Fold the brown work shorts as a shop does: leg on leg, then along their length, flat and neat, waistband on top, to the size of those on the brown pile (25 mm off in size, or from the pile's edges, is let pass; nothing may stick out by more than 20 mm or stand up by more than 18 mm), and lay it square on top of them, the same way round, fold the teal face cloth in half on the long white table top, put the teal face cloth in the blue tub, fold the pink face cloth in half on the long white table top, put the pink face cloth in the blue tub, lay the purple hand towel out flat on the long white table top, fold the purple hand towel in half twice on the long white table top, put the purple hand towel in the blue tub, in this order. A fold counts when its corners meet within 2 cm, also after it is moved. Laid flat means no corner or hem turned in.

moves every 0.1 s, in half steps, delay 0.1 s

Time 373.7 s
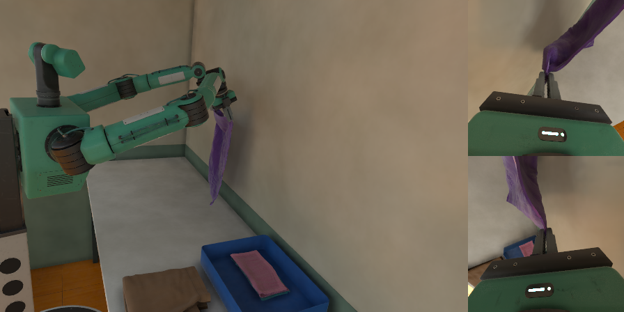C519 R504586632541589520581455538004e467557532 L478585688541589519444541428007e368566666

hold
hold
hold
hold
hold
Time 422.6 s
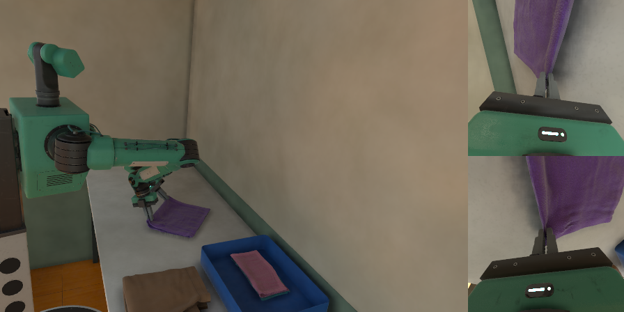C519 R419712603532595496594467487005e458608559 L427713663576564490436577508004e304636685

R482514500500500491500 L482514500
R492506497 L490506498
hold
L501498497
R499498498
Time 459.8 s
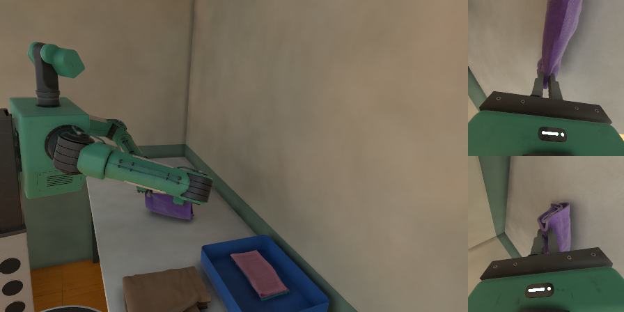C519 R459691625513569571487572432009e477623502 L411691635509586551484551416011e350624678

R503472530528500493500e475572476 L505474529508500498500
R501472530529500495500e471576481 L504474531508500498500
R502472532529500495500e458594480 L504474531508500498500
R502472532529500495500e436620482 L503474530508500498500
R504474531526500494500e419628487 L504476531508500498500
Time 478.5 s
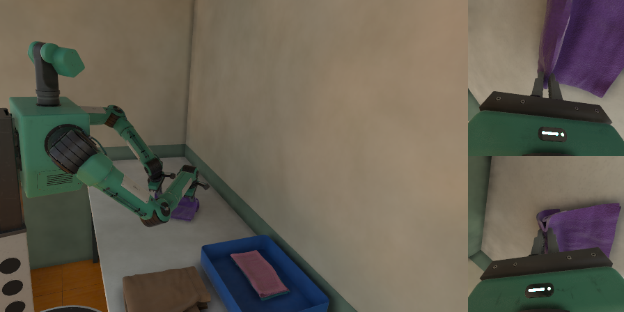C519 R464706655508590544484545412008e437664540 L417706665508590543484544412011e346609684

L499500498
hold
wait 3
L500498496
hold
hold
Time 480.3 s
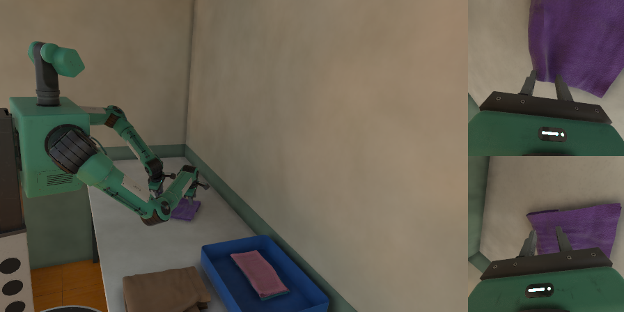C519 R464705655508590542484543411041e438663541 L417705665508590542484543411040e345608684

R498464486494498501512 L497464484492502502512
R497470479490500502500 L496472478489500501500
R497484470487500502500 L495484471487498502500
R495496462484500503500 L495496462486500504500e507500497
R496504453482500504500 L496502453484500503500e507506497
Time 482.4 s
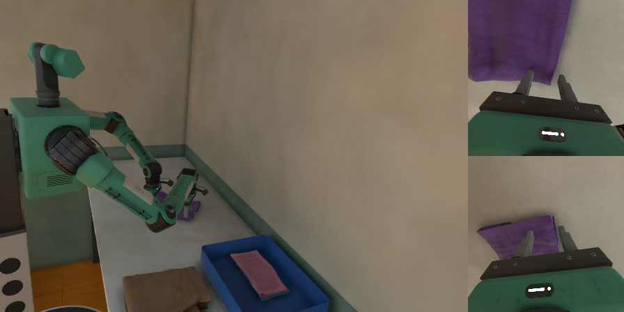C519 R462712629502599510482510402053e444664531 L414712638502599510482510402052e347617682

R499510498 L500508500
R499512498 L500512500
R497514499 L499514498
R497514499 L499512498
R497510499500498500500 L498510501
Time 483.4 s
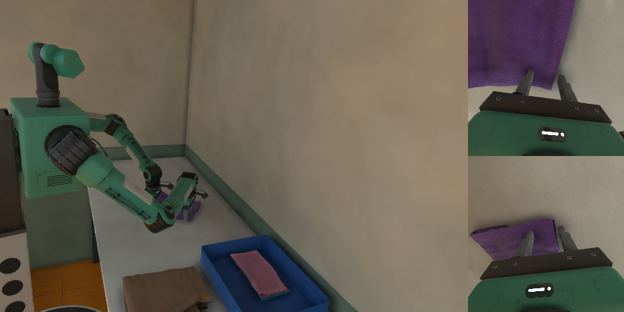C519 R461717629502599510483510402053e443665532 L415717639502599510482510402052e347620681

R499500498 L500500500
R499502498 L500502500
R499504498 L499504498
R499506498 L499504498
R497506499 L497504499
R497504499 L497504499
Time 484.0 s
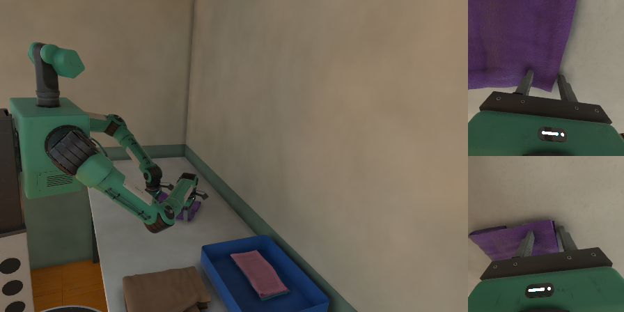C519 R461719629502599510483510402053e443665532 L415718639502599510482510402052e347620681

R499504498 L499504498
R499504498 L499504498
hold
R499502498
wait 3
L499502498
L499504498
R499504498
R500504500500500500494 L498502501500498500494
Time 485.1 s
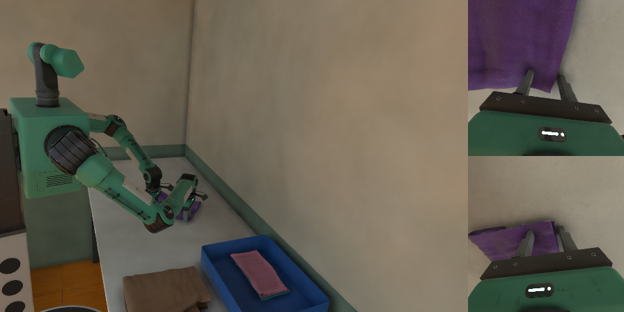C519 R461719629502599510483511402053e443665532 L415719639502599510482511402052e348621681

R502504504500502500500 L499502503
R501502506503502501487 L500502504500500500491
R501502506 L501502506503500501500
R500502504502500499493 L499502507504500500492
R501502506504500498500 L499502507
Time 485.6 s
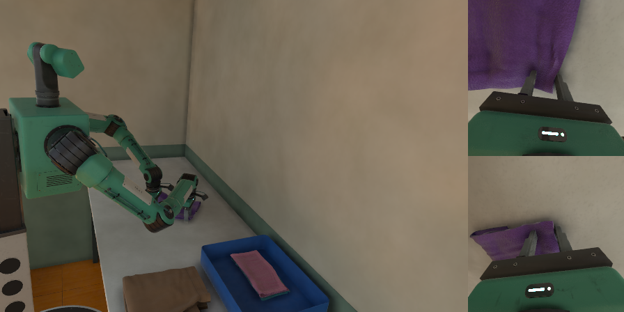C519 R462719631502599512482512402033e442665533 L415719641502599513482513402032e348621681

R500502504506500499494 L499502507504500498495
R500502504506500499500 L500502509506500499500
R502502504506500499494 L501502506506500499493
R503502505506500499500 L501504506506500499500
R503502505508500498493 L499502507508500498494
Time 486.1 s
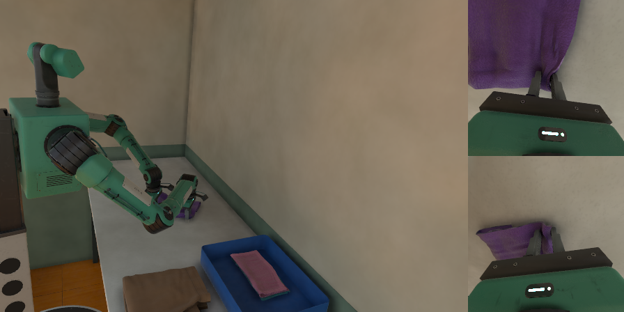C519 R462719632503598518482518403022e442666531 L416719642503598517482518403021e348620680

R501502506510500498500 L499502507511498499500
R502502504510500498492 L499502507511500499492
R502502504508500498492 L498502505510500498492
R501502502506500499495 L499502503506500499495
R500502500502500499495 L499502503503500501495
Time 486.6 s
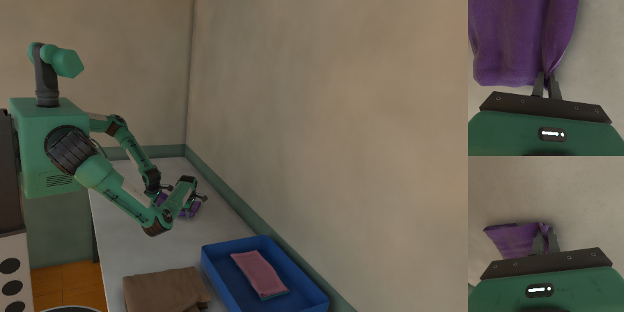C519 R462719634504597526483526405009e442667528 L416719644505597525483526405008e350620679

R500504500500500500495
hold
L498504501
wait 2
R500498500 L498498501
R500492500 L498492501
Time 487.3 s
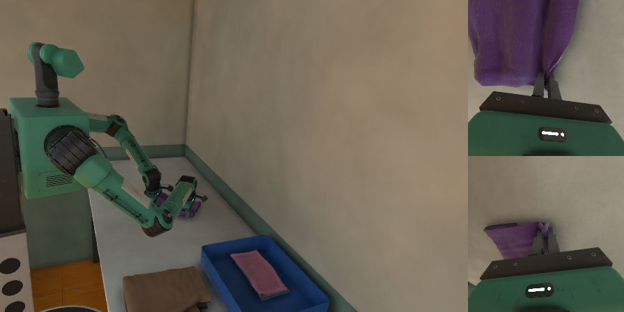C519 R462719634504597526483526405009e442667529 L416718644504597526483526405008e350620679

R500484500 L498486501
R500476500 L498478501
R499470498 L497472499
R499470498 L497470499
R500470500 L499470498
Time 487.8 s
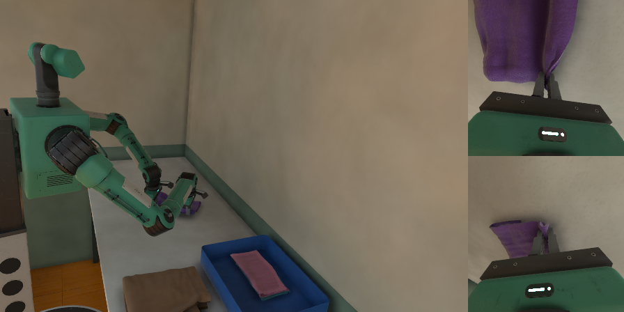C519 R462713634504597526483526405009e443666529 L415713644504597526483526405008e349617681

R500470500 L500472500
R500472500500502500500 L498474501
R499474498 L498476501
R497480499 L498480501
R499486498 L499486498e503488501
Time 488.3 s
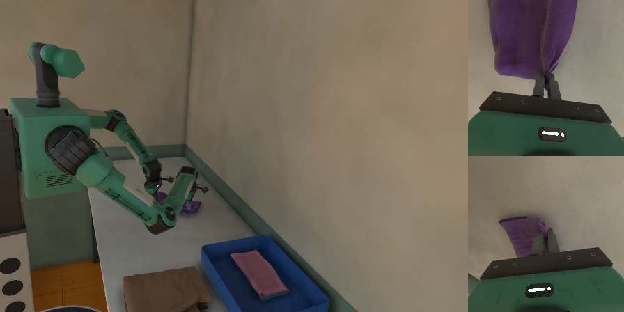C519 R462707635505597525482526405009e445664529 L416707645504597525483526405008e348614682

L499492498
R499496498 L499496498500502500500
hold
hold
hold
R498488496 L498488496
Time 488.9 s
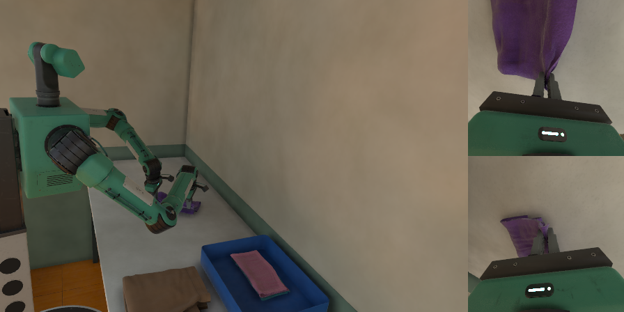C519 R462706635504597525482526405009e445664529 L416706645505597525483526405008e348612682

R499474494 L498474492
R498458492 L498458490
R497446488 L497446488
R498436486499500498500 L498438486
R497434484497498499500 L497436484498500501500e502466504
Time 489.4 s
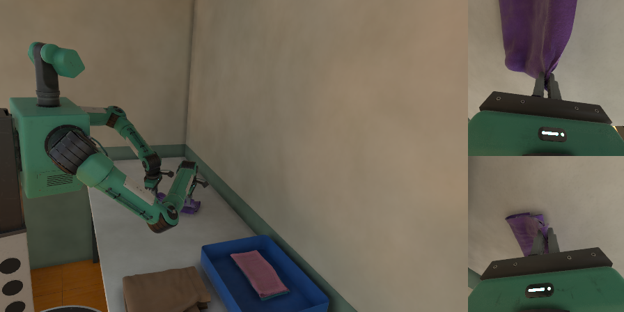C519 R462696633505597525482526405009e448661528 L415696643505597525483526405008e347607684

R496434482 L496434482e502462504
R496434482498500501500 L494434483498500501500e498462505
R495432480498500501500e529468500 L495434480498500501500
R494434478496500502500e534460497 L495434480498500501500
R496434478e534458497 L496434478498500501500
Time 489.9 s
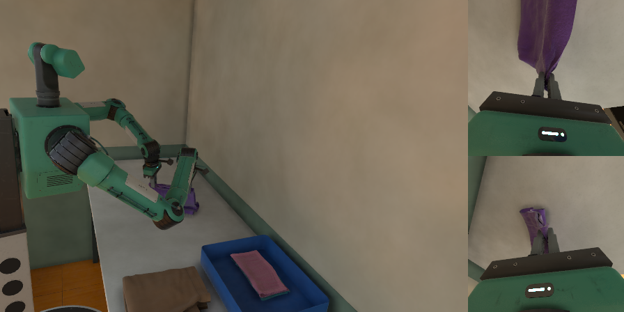C519 R461680629505597524483524405009e453657528 L415680639505597523483524404008e347599685

R495436476496500502500e537456494 L494436478496500502500
R495436476e539450493 L495436476
R493438472496500500500e540444490 L494436474498500501500
R494438468e543436484 L492440468496500502500
R493440466496500502500e543430480 L491442467
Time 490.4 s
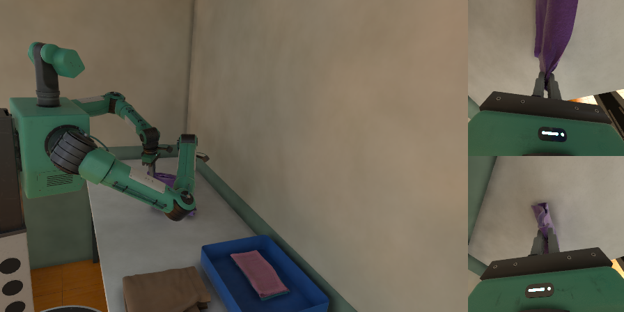C519 R460661622504598520482521404009e466640524 L413661632504598521483521404008e348588684

R492446464496498502500e540430477 L492446464496500502500
R493452466496498502500e535432477 L492450464
R495464471496500502500e526446481 L493464470496502502500
R497474479e516466486 L495474480
R497486488 L496488491
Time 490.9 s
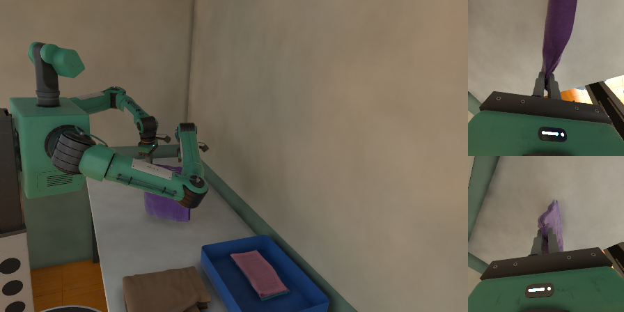C519 R459649614503598518483518403009e474625518 L412649623503598518482518403008e350582682

L496496497
R497498499
hold
hold
hold
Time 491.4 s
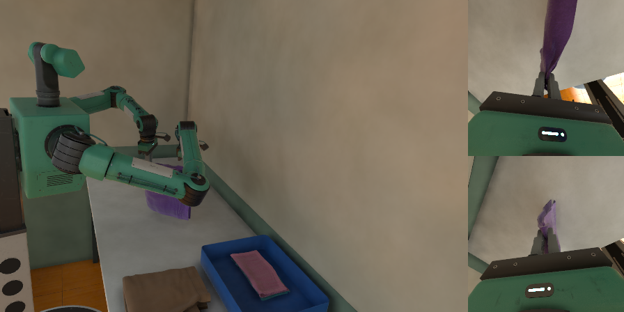C519 R458648613503598518483518403009e474625517 L412648623503598518482518403008e351582682

hold
hold
hold
hold
hold
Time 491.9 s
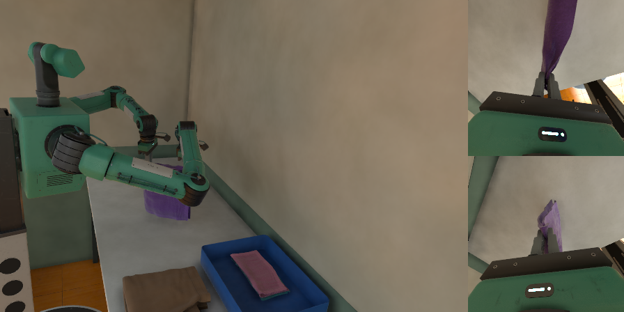C519 R458648613503598518483518403009e474625517 L412648623503598518482518403008e351582682

hold
hold
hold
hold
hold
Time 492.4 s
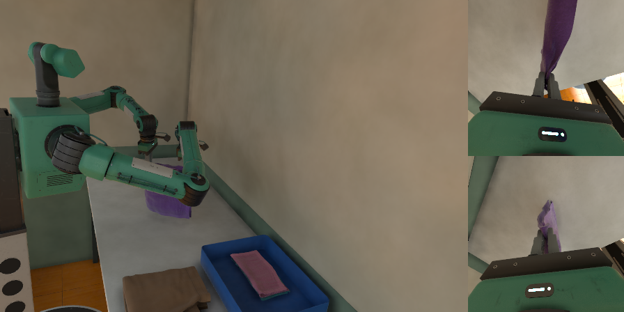C519 R458648613503598518483518403009e474625517 L412648623503598518482518403008e351582682

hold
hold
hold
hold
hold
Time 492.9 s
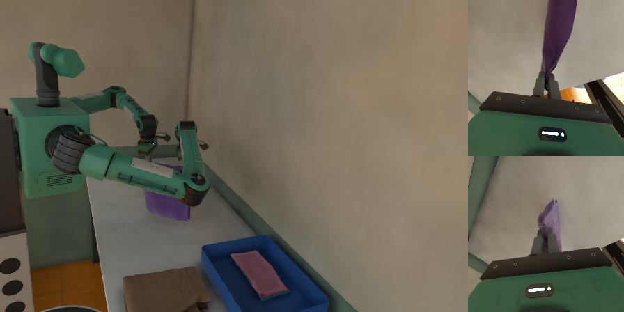C519 R458648613503598518483518403009e474625517 L412648623503598518482518403008e351582682

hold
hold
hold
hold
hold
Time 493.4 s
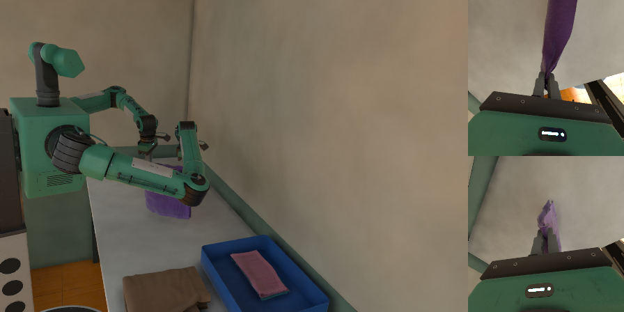C519 R458648613503598518483518403009e474625517 L412648623503598518482518403008e351582682

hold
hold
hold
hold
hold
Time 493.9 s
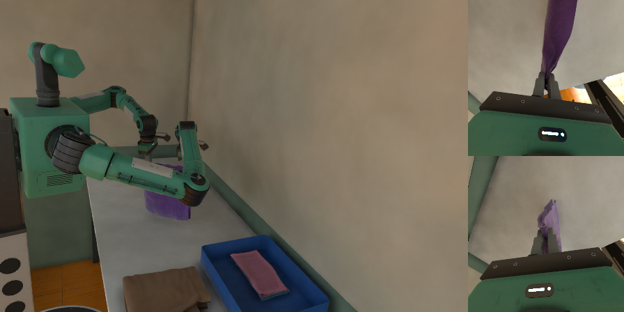C519 R458648613503598518483518403009e474625517 L412648623503598518482518403008e351582682

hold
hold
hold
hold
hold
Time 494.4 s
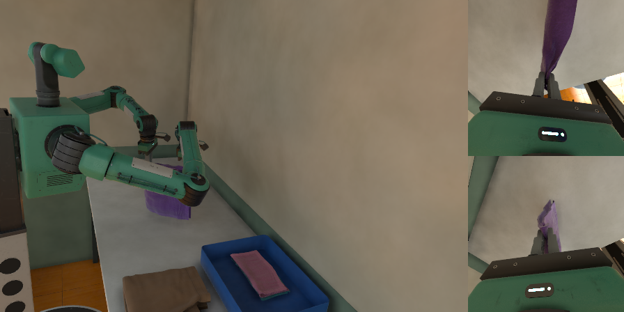C519 R458648613503598518483518403009e474625517 L412648623503598518482518403008e351582682

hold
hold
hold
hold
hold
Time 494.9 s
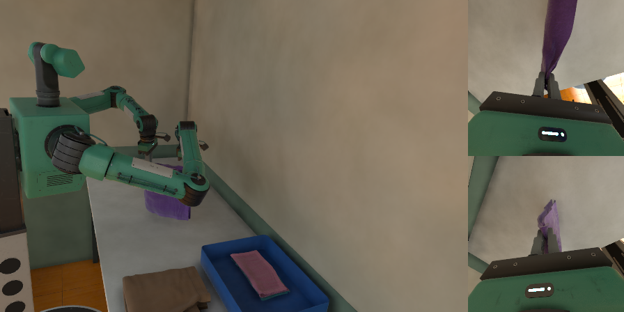C519 R458648613503598518483518403009e474625517 L412648623503598518482518403008e351582682

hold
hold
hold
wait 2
R498504501 L496504502
R499510503 L497510504
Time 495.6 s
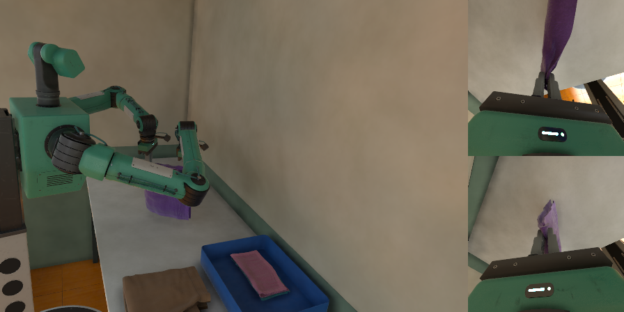C519 R458648613503598518483518403009e474625517 L412648623503598518482518403008e350582682

R501516506 L499518507
R501522511 L501522511499498498500
R501524515497500499500 L501522515
R502522519 L501522517498500501500
R503518521 L503520521
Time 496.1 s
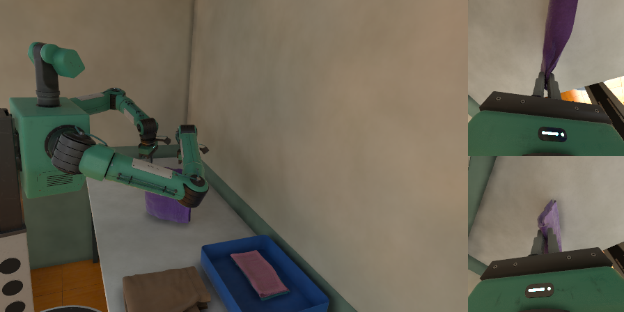C519 R459654616503599516483517403009e473627520 L412654626504598517483518403008e349586684

R502516523500500500500 L502518523498500501500
R503514525498500501500 L501514526
R505512529 L502512528497500499500
R503508530 L505510529
R503506530 L505508529
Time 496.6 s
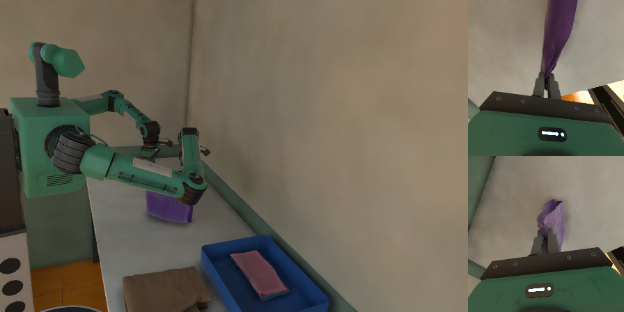C519 R461658624503599515482516403009e470627527 L414658633503599515483516403008e344589686

R505506529499500498500 L504506527
R504506527 L504504527498500501500
R505504529498500501500 L503504530
R505502529 L504504531
R504502531 L506502531
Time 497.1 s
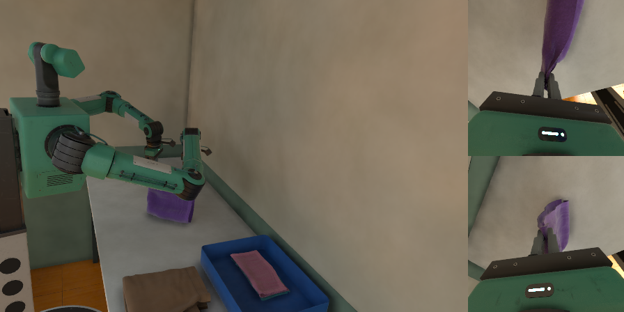C519 R462660632502599514482514403009e468626535 L415660642503599514483515403008e340591688

R506502531 L505502529
R504500527 L504500527
R503500525 L503500525498500501500
R502498519 L502498519
R502498513 L502498513
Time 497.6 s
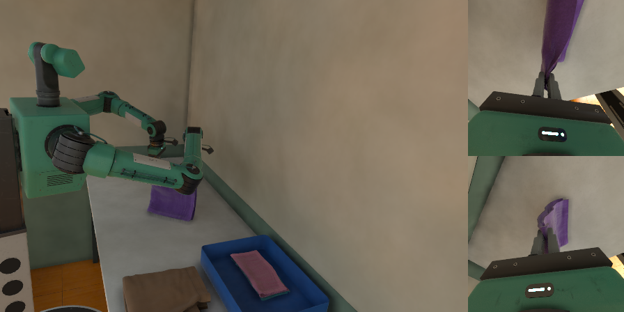C519 R463661640502599514482514403009e465624541 L416661650502599513483514402008e337591689

L500498504
R500496500 L500498500
hold
hold
hold
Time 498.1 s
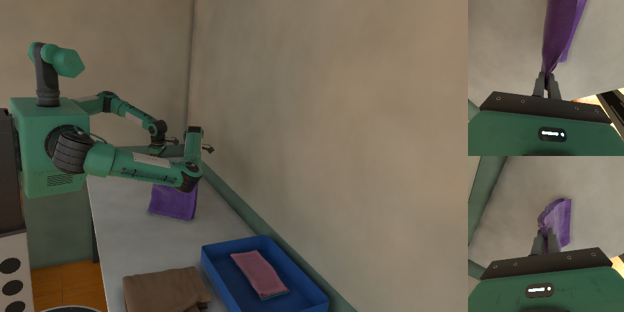C519 R464661642503599514482514403009e465624542 L417661651502599514483514402008e336591689

hold
hold
R498498496497500499500
hold
R499498498500500500500
hold
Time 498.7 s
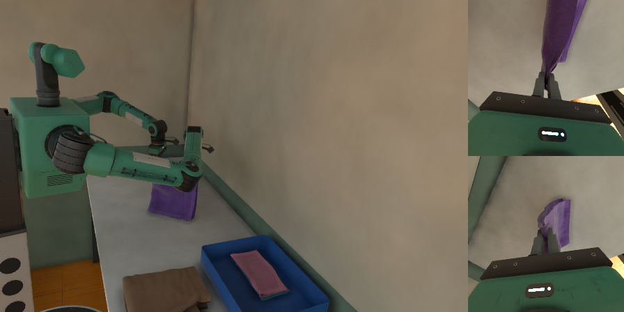C519 R464661642503599513482513402009e464624543 L417661652502599514483514402008e336591689

R500498496
R498492490496500502500 L498492492496500500500
R497486484492500502500 L497486484494500501500
R495478476487500502500 L495478476487500502500e500490500
R494472469484500503500 L494472469484500503500e498494501
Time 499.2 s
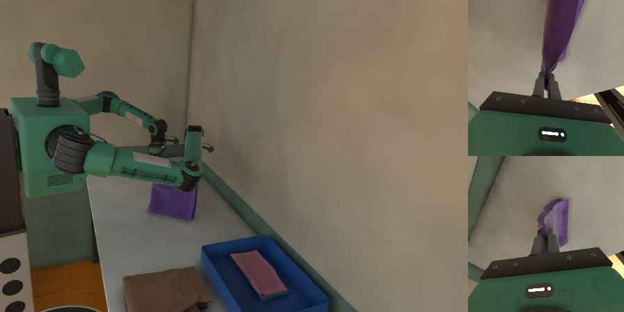C519 R463659640502600510482510402009e465622543 L416660650502599510483510402008e336590689

R493470466481500502500e506472508 L493470466482500504500e501498502
R492474464479500503500e509462509 L494474463480502505500
R494476463478500504500e508452507 L495474465478502504500
R494484463478500504500e506452508 L493482466478500504500
R493486466478500504500e502458510 L493488466478500504500
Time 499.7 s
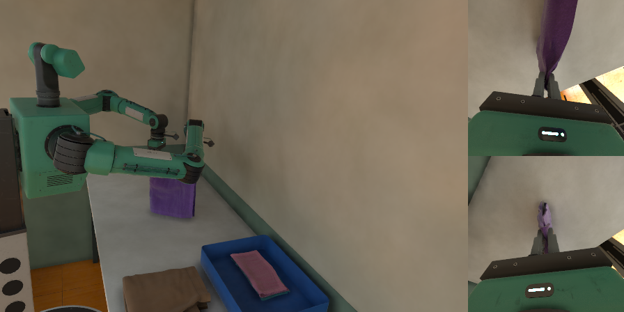C519 R462653631499600491482491402009e467612544 L415653641499600492482491402008e335590690

R494488468478500504500e500460513 L494490468478500504500
R494488469478500504500e498460514 L494490469479500503500
R494490469478500504500e496464515 L493490470480500505500
R494490469478500504500e494466516 L493490470478500506500
R494492469478500504500e493466514 L494492468478500504500
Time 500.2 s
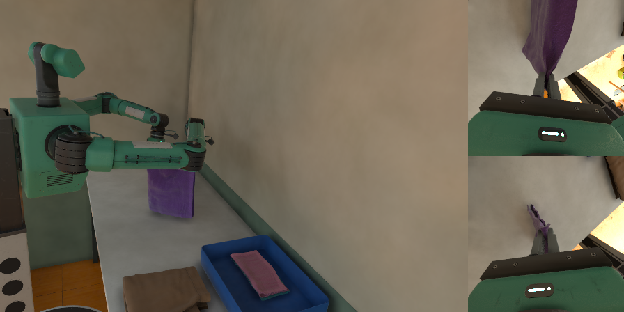C519 R460650623495596471483471406008e468601546 L414650633495596472483472406008e334594690

R494494468478500504500e493468514 L494494468478500504500
R493494466478500504500 L494494468478500504500
R495494465479500503500e496474511 L493494466478500504500
R492498464479500503500 L492496464478500504500
R493496461478500504500e494472510 L491498462478500504500e502514499
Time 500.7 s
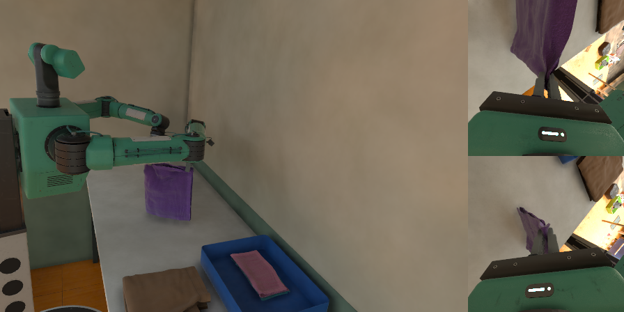C519 R459650616492589454484454413008e467595547 L412649626492589455484454413008e333599690

R492500460478500504500e492474511 L491500462478500506500e501528497
R493498461478502504500e492474511 L493498461480500505500
R493500461478500504500e489470514 L492502460479500503500
R495500462480500505500e490470511 L493502461479500503500
R494500463482500504500e490474511 L493502466479500503500
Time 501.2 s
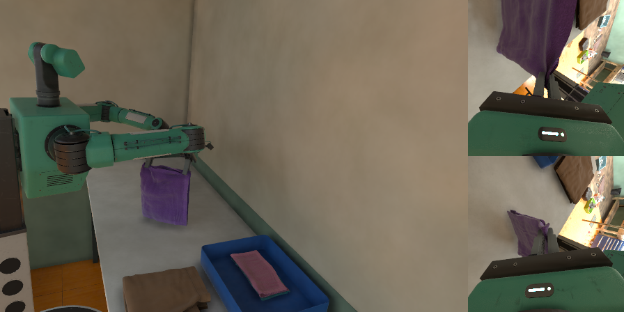C519 R457650605489576436486435425008e466585549 L410650615489577437486436425008e333607689

R493502470486500502500e491486513 L493502472484500503500
R495500480489500501500e492492511 L494500478490500502500
R498500487494500501500e494498510 L496500486495500503500
hold
hold
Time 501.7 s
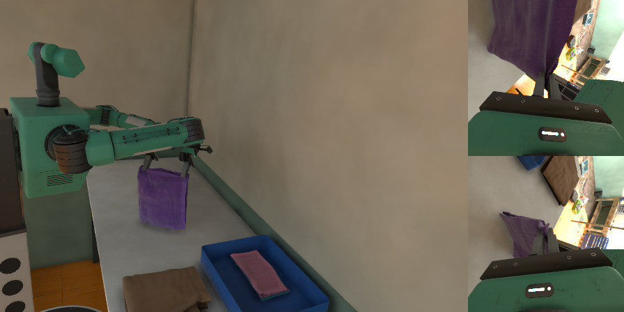C519 R456651600487569429487428432008e464582550 L409651609487569429488428432008e333611689

hold
hold
hold
hold
hold
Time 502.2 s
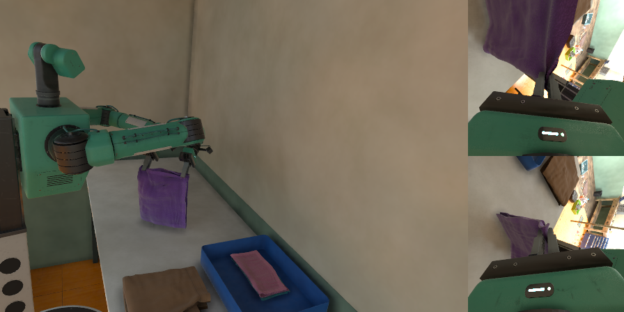C519 R456650600487569429487428432008e464582550 L409651610487569429488428432008e334611689

hold
hold
hold
hold
hold
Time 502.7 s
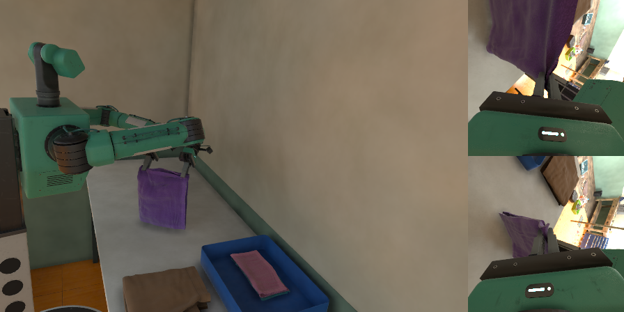C519 R456650600487569429487428432008e464582550 L409651610487569429488428432008e334611689

hold
R500502500 L500502500
R499508503e490502516 L500506504
R500514509e484502523 L502512508
R501518513e481504526 L501516513
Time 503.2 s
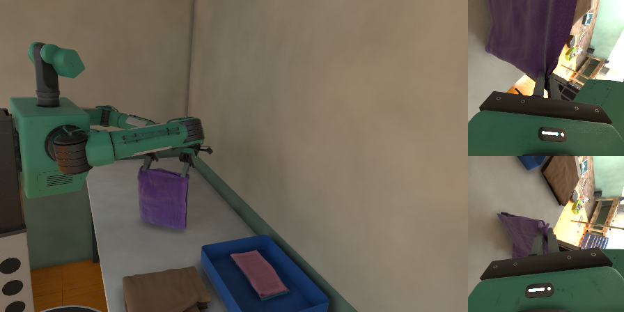C519 R456652600487569429487428432008e463582552 L410652610487569429488428432008e333611689

R503518516 L501518517
R505516520 L503518521
R504516522 L504516522
R504516522 L504514522
R502512523 L505512524
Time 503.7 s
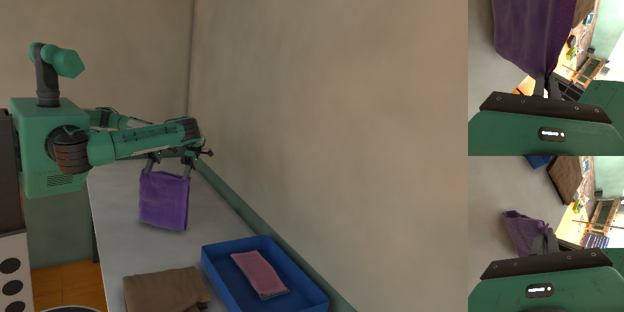C519 R457657607487569429487428432008e459586559 L411657616487569429488428432008e332614689

R503508525 L505510524502500499500
R505508524502500499500 L504508527
R505508524504500498500 L504506527502500499500
R506506526 L506506526502500499500
R504506527502498499500 L506504526502500499500
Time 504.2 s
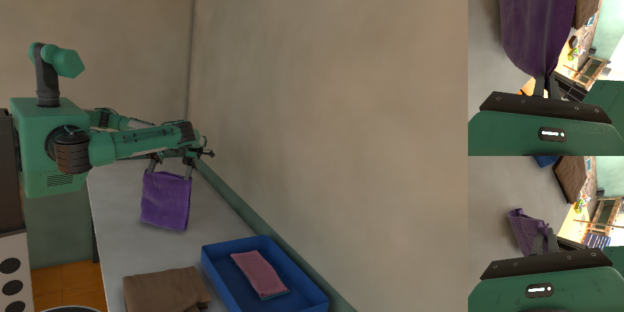C519 R459660614487570430487429431008e453591566 L412660624488570430487429431008e331614689

R503504525 L506504526502500499500e504492500
R504502522502500499500e464514532 L504502522502500499500e504492500
R503500516e471506527 L503500516503500501500
R501498511502500499500 L502498510
L502498504502500499500
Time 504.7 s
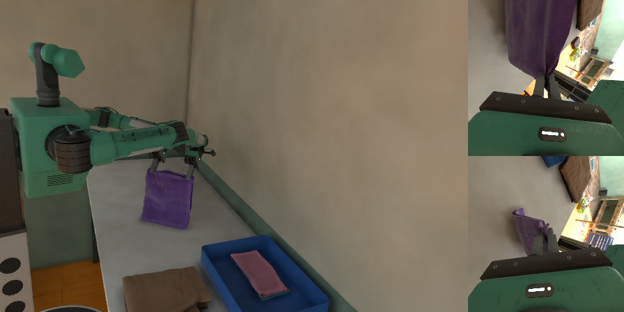C519 R460661621488571431487430430008e446593572 L413661631488572431487430429008e331613689

R499498498
hold
hold
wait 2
R498498492
L500496496
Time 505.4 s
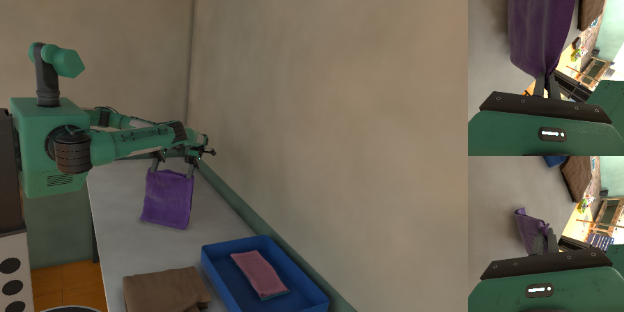C519 R460661622488572431487430430008e446593573 L414661632488572432487431429008e330613689

hold
R499498494
hold
hold
hold
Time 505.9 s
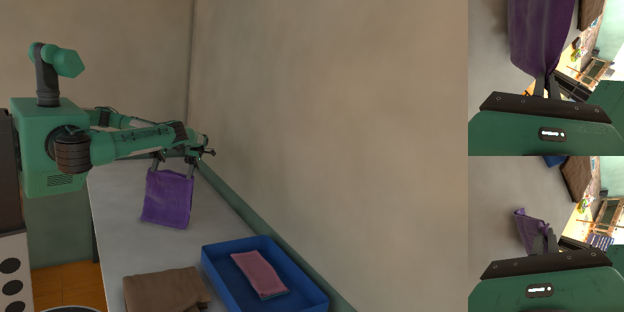C519 R460661622488572431487430430008e446593572 L414661631488572432487431429008e331613689

hold
R499504498504500500500 L500506500502500499500
R501510502506500499500 L501512502506500499500
R500520504511500499500 L501520506511500499500
R501526506516500497500 L502526508514500498500
R502530508519500498500 L501532511518500496500
